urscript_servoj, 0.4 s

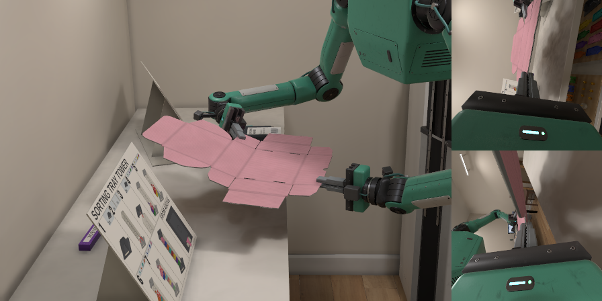R joints -4 33 -2 93 111 -88 -20, 434 -258 155, -2 98 -22, 30 -20 -93, 2. L joints 11 53 -85 115 -108 -40 43, 328 88 131, 67 -74 -2, -2 1 -100, 3. Torso joints 810. Base. Camera 1017 1600 812, -26 -90 -34, -96 29 -3
servoj([-0.0669, 0.5811, -0.0308, 1.6185, 1.9299, -1.5332, -0.3415]) # right
rq_move(250) # right
servoj([0.1964, 0.9257, -1.4912, 2.0019, -1.8859, -0.6976, 0.7567]) # left
rq_move(249) # left
set_torso([0.810])
set_base([0.000, 0.000, 0.0000])

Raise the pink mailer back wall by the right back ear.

servoj([-0.1748, 0.6191, 0.0104, 1.9234, 1.6316, -1.3435, -0.5959]) # right
rq_move(255) # right
servoj([0.1532, 0.9612, -1.3957, 2.1547, -1.3907, -0.5403, 0.3712]) # left
rq_move(255) # left
set_base([0.000, 0.000, 0.0001])
